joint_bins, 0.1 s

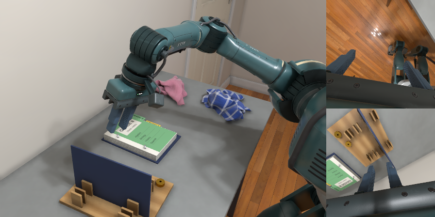R joints 114 19 -96 75 -84 88 -77, 567 -77 247, 31 -2 -95, 70 68 22, 28. L joints 25 128 -2 116 133 -96 19, 273 390 295, 0 0 -100, 0 -100 0, 110. Torso joints 261. Base. Camera 531 490 645, -10 -85 -52, -99 8 7

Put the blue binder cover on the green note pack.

126 118 124 121 124 130 111 64 128 128 128 128 128 128 128 255 128 128 128 128
